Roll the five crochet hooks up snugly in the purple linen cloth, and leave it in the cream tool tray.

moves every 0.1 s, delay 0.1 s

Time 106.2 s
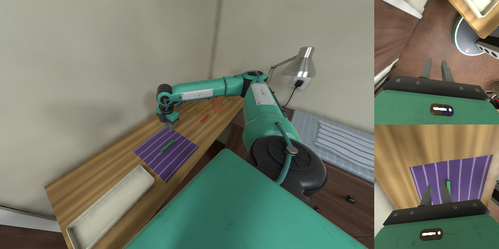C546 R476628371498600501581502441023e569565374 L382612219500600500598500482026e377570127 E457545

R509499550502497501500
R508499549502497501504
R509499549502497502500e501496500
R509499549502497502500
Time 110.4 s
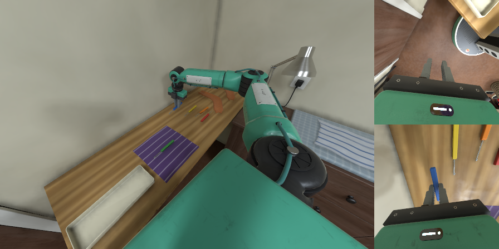C546 R482628416494600504586507449012e570564374 L382612219500600500598500482026e377570127 E457545

R498500447498503498500
R498500448498503498500
R497500448498503499500
R497500447499503499500e500498500
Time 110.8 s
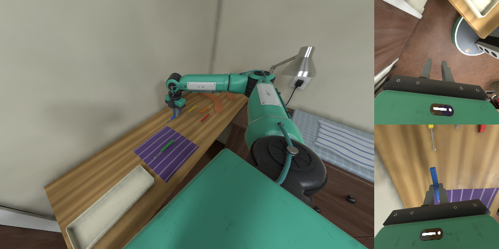C546 R482628393496600502583504444012e575564372 L382612219500600500598500482026e377570127 E457545

R498500447499503499500
R498500447498503499500
R498501447498503499500
R497502449499502499500
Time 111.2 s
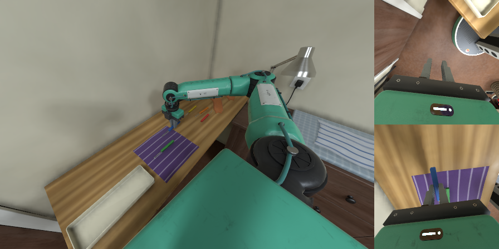C546 R481628367498600501580502440012e574565373 L382612219500600500598500482026e377570127 E457545

R498508453499502499500
R499515459499502499500
R499523473e487508503
R500528488
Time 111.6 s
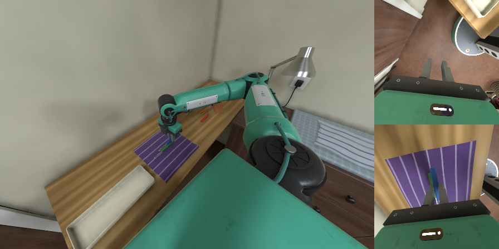C546 R480632350500600500578500438012e570567374 L382612219500600500598500482026e377570127 E457545

R501525496499500500500
R501518499
R501509500
R501502500500500500510
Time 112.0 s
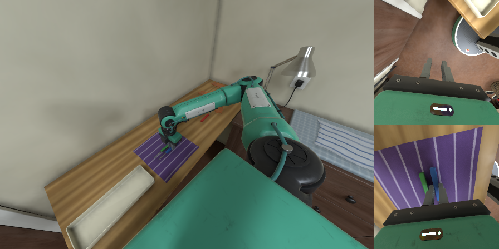C546 R480643346500600499578499438012e567571374 L382612219500600500598500482026e377570127 E457545

R501499500500500500508
hold
hold
hold
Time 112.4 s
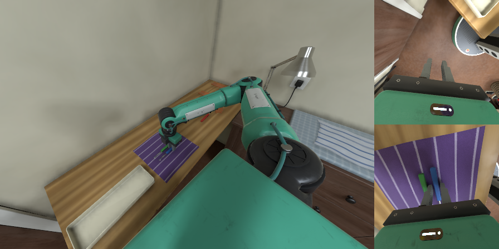C546 R480644347500600499578499438020e567571374 L382612219500600500598500482026e377570127 E457545

hold
R501484500
R503469502
R511466512
R520471522
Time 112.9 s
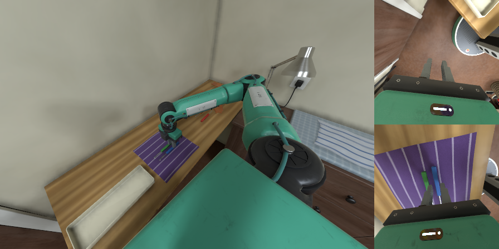C546 R482633349500600500578500438020e571567374 L382612219500600500598500482026e377570127 E457545

R527481530500499500500
R531491536500499500505
R532498537
R532500537501499500504
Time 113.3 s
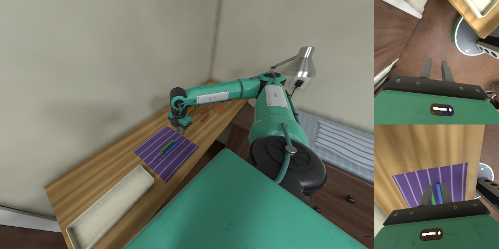C546 R492628362500600499579500438025e583564369 L382612219500600500598500482026e377570127 E457545

R532500537
R532499537500500500503
R532499537500500500500
R532499537501499500503
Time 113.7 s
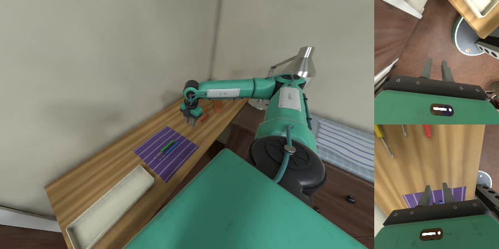C546 R506628379500600499579500439031e596563363 L382612219500600500598500482026e377570127 E457545

R531499537
R531499536
R532500536
R531502535500499500500
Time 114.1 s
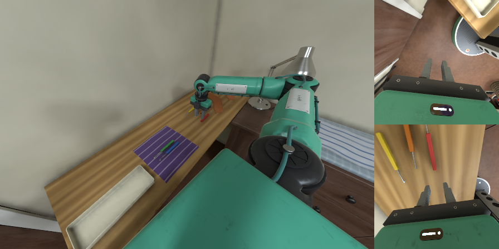C546 R519628396499600500580500440034e603562358 L382612219500600500598500482026e377570127 E457545

R527506531
R522511525
R513516514
R505517505
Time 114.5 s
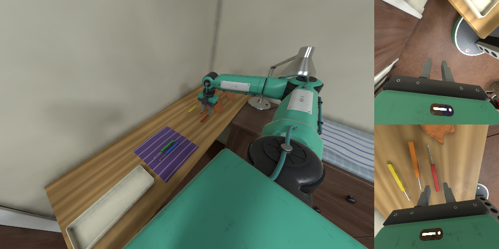C546 R530633409499600499580500440034e605562356 L382612219500600500598500482026e377570127 E457545

R502511501
hold
R500499499
hold
hold
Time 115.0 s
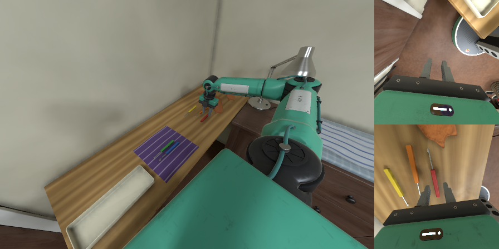C546 R531637410499600500580500440034e605563356 L382612219500600500598500482026e377570127 E457545

hold
R499499499
hold
hold
R500499499
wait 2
R498507496e496498503 Le499502501
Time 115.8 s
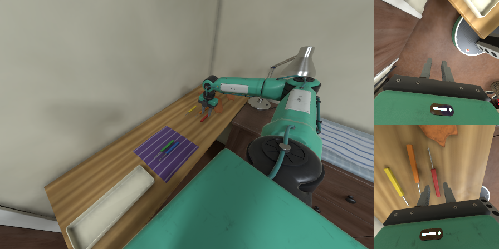C546 R530637410499600500580500440034e605563356 L382612219500600500598500482026e377571127 E457545

R496514494500500499497
R496514496
R499514497
R501508498
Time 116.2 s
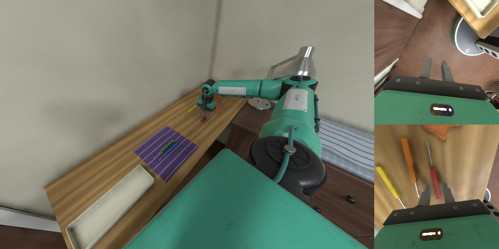C546 R529642408500600500580500440031e603562358 L382612219500600500598500482026e377570127 E457545

hold
hold
R500499499501500500469
hold
